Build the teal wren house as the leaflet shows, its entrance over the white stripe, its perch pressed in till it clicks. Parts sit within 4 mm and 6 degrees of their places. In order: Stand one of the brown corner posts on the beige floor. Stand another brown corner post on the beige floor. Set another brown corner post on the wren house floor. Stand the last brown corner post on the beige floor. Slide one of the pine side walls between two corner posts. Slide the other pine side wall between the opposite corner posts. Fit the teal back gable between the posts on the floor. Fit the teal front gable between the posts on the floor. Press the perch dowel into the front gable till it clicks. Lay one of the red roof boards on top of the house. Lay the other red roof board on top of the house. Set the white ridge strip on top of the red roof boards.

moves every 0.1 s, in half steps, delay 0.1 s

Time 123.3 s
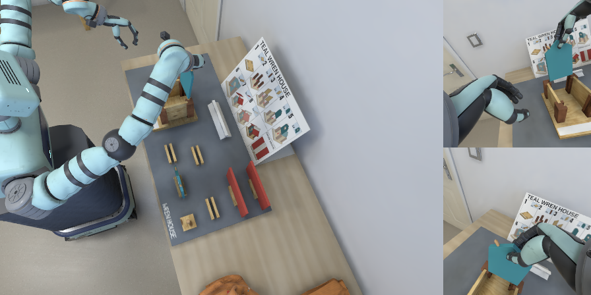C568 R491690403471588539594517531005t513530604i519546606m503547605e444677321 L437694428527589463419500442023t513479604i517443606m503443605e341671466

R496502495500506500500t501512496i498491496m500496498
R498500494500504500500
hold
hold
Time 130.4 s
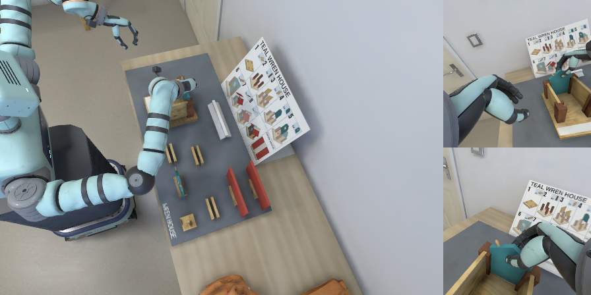C568 R486717401484586548595501531018t513524605i517555605m503554605e455699301 L437694428527589463419500442023t513479604i517443606m503443605e341671466

R502480488t500499500m500501500
R504462477t500497500i501502500m500503500
R505450464i501503500m500504500
R505446448m500502500
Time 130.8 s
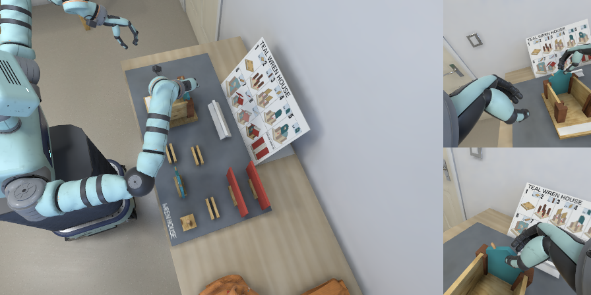C568 R487712398484586548595501531021t513523605i518556605m503556605e455697300 L437694428527589463419500442023t513479604i517443606m503443605e341671466

R501458426t500497500i500503500m500503500
R496474409
R496486398t500497500i500502500
R497492394500498500500
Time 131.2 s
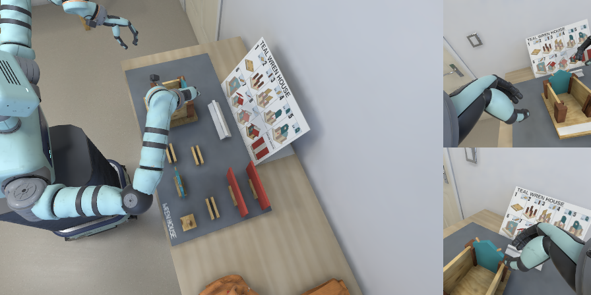C568 R488705381484586548595500531027t512520605i518559605m503559605e456693286 L437694428527589463419500442023t513479604i517443606m503443605e341671466

R495496395t500499500e486516411
R496498396
R496498396
R494498397
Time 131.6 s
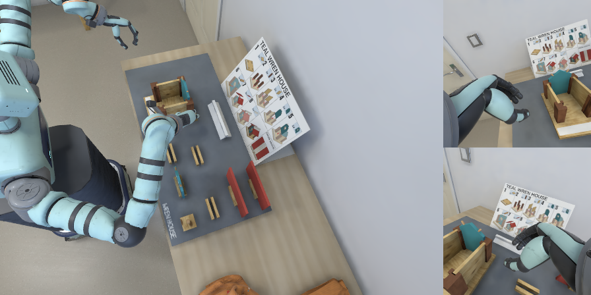C568 R487705358485586549595499531029t512518605i518560605m503560605e453695265 L437694428527589463419500442023t513479604i517443606m503443605e341671466

R494498397
R496498396
R496498396
R496500396498498501500
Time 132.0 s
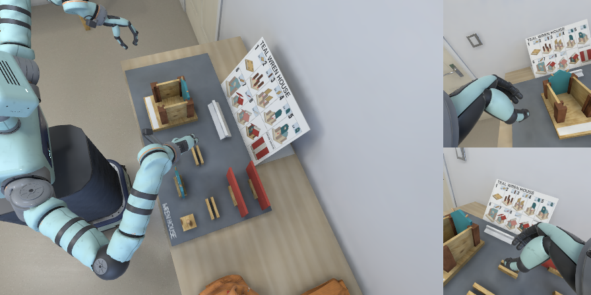C568 R487705336485586549595499531029t512518605i518560605m503560605e443695246 L437694427527589463419500442023t513479604i517443606m503443605e341671466

R496506396
R495512401
R496520413
R496528431
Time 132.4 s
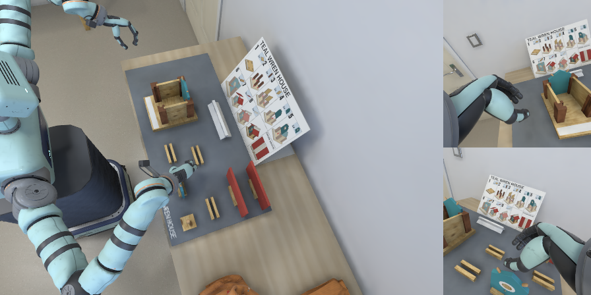C568 R486707314484586548595499532029t512518605i518560605m503560605e429692230 L437694427527589463419500442023t513479604i517443606m503443605e341671466

R496528452
R497520471
R499510486
hold
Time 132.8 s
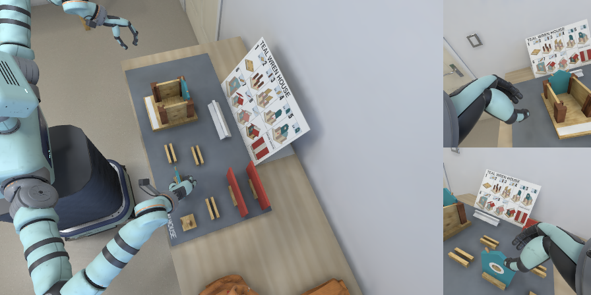C568 R486713304484586548595500532029t512518605i518560605m503560605e419688224 L437694427527589463419500442023t513479604i517443606m503443605e341671466

hold
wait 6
R496498501
hold
hold
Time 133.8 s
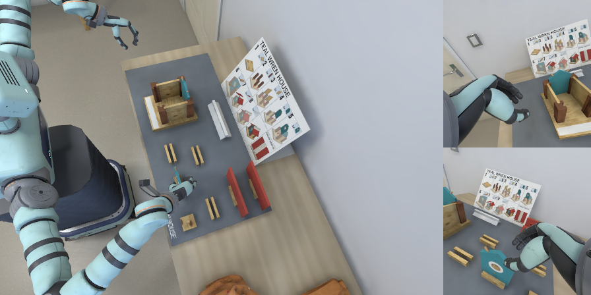C568 R486713304484586548595500532029t512518605i518560605m503560605e419688224 L437694427527589463419500442023t513479604i517443606m503443605e341671466

hold
R493510509499500498500
R488524518t500502500i500498500m500498500
R488530520t501504500i500499500
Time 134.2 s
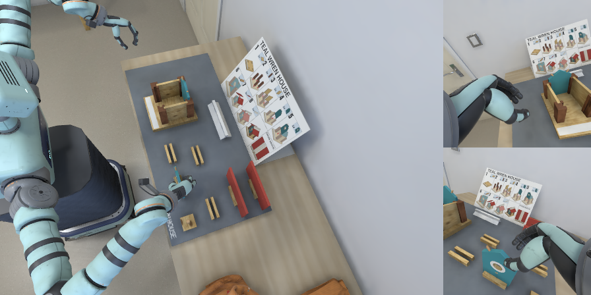C568 R486714305484587548595500532029t512518605i518560605m503560605e419689224 L437694427527589463419500442023t513479604i517443606m503443605e341671466

R490530519t501508498i499496499m501497499
R491526516t500501500i499500500m501500500
R494520513t500503500i500498500m500499500
R496510506t499498501i500500501
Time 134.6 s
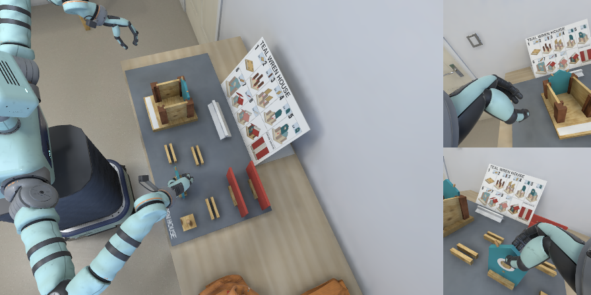C568 R484722310484587547595500532022t513523604i517558605m504558605e421691224 L437694427527589463419500442023t513479604i517443606m503443605e342671466

R496502501t500501500
Rt500498500i500499500
Rt500502500i500497500m500498500
Rt500504500i500495500m500495500
Ri500495500
